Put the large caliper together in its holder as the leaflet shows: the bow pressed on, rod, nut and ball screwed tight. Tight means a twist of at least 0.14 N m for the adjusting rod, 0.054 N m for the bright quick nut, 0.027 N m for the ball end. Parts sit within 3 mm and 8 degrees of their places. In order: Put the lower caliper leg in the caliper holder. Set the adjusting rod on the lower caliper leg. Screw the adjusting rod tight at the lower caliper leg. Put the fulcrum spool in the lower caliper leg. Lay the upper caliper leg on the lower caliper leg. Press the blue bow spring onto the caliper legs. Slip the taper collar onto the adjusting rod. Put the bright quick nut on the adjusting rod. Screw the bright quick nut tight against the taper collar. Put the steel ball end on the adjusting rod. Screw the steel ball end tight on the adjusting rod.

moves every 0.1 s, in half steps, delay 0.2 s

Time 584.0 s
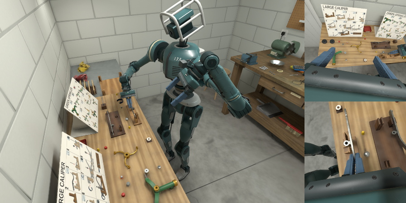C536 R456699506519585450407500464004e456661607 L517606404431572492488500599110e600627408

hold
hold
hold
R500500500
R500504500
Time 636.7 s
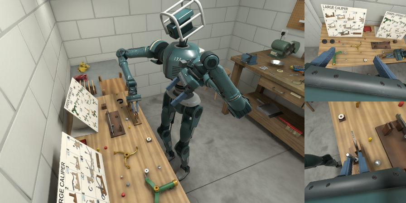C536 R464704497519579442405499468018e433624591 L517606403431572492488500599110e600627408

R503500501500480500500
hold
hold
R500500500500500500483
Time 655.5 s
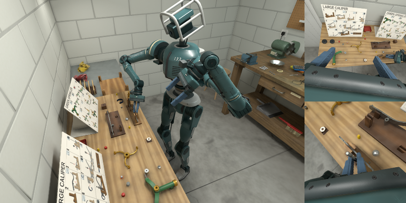C536 R463704497485579440403500524011e439643595 L517606404431572492488500599110e600627408

Re497500493
R500502500502504499500
hold
R500500500500504500500
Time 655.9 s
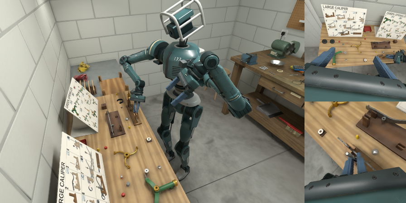C536 R463704497482579441404500529011e439643594 L517606404431572492488500599110e600627408

hold
hold
R500500500499502498500
hold
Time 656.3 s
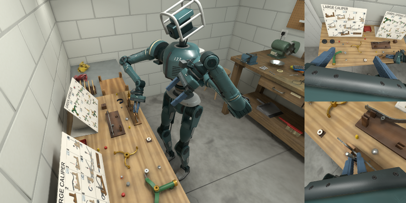C536 R463704497481579441405500531011e439644594 L517606403431572492488500599110e600627408

R500502500500504500500
hold
hold
hold
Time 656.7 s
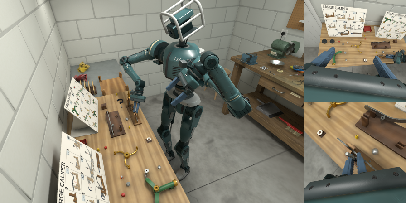C536 R463704497480579441405500532011e439644594 L517606404431572492488500599110e600627408

hold
R500502500502502499500
R500502500502504499500
hold
R500502500500504500500
hold
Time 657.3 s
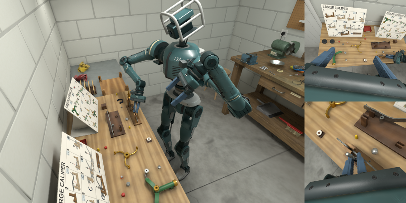C536 R463704497480579442406500533011e439645593 L517606403431572492488500599110e600627408

hold
R500502500499502498500
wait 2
R500502500500502500514
R500502500500502500507
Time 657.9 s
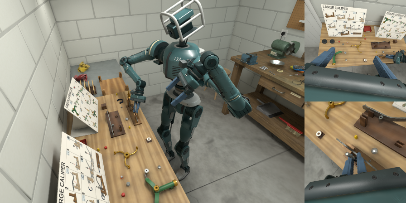C536 R463704497479579442406500535011e439645593 L517606404431572492488500599110e600627408

hold
hold
R500498500500498500500
R500498500500490500500
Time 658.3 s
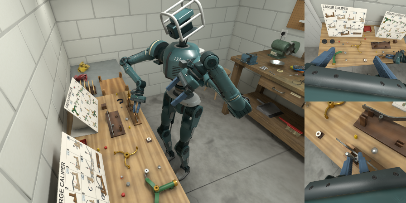C536 R463704497479579442406500535018e440645593 L517606403431572492488500599110e600627408

R500498500500480500500
R502500499500470500500
R502500499500464500500
R502500499500460500500
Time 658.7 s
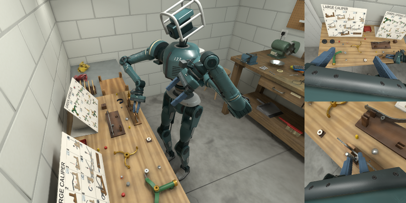C536 R463704497484579441403500526018e439642595 L517606403431572492488500599110e600627408

R503498501500460500500
R503498501500460500500e487456499
R503500501499462498500
R502500499500462500500
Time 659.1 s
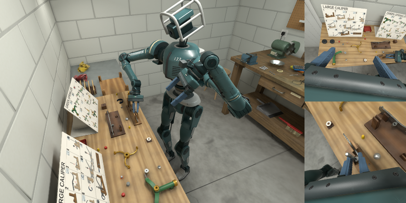C536 R464704497501579439400500498018e437635597 L517606403431572492488500599110e600627408

R503500501500464500500
R503500501500466500500
R500500500500472500500e487460477
R500500500500480500500
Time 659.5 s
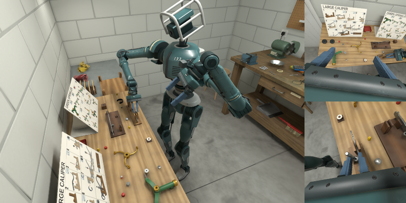C536 R464704497517579441404500472018e434627593 L517606403431572492488500599110e601627408

R500500500500486500500
hold
hold
hold
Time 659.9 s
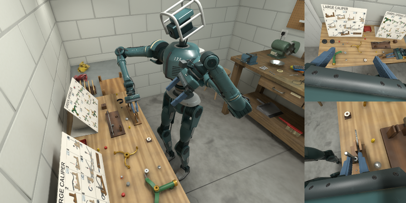C536 R464704497525579444409500459018e433622590 L517606403431572492488500599110e600627408

R502500499500500500482
hold
hold
hold
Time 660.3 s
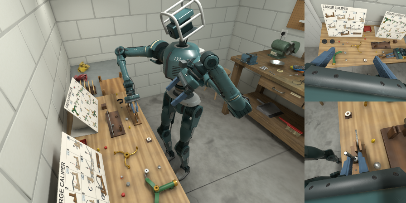C536 R465704497525579444409500459012e433622590 L517606404431572492488500599110e600627408

hold
hold
R498500501500506500500
R498500501500512500500
R498500501500516500500
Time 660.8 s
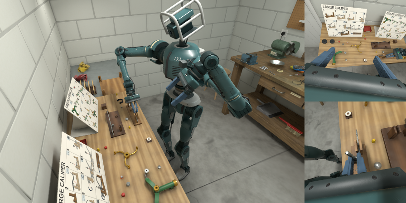C536 R465704497525579444408500460011e433623590 L517606403431572492488500599110e600627408

R497500499500518500500
R499500498500520500500
R499500498500520500500e505518513
R498500501500520500500
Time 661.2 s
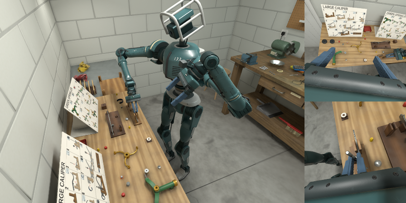C536 R464704497517579441404500472011e434627594 L517606404431572492488500599110e600627408

R498500501500518500500
R498500501500518500500
R497500499500516500500
R497500499500514500500
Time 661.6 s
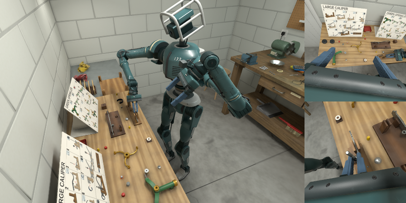C536 R464704497509579439401500485011e436631596 L517606403431572492488500599110e600627408

R497500499500512500500
R499500498500510500500
hold
R500500500500504500500
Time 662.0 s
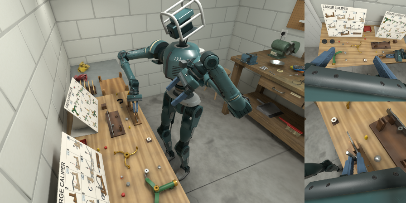C536 R464704497504579439400500493010e436633596 L517606404431572492488500599110e600627408

hold
hold
R500500500500502500514
R498498501500502500510
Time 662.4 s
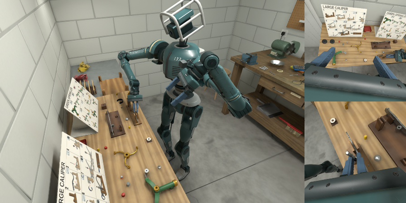C536 R464704497503579439400500494010e437634596 L517606403431572492488500599110e600627408

R498486507
R499472513
R500460522
R500456526
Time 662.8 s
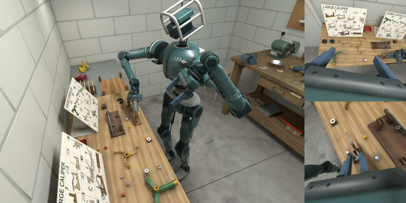C536 R463701499503579439400500495020e437632598 L517606403431572492488500599110e600627408

R500460526e505466530
R499470520e504472522
R499482509e503484512
R499494503e501496504
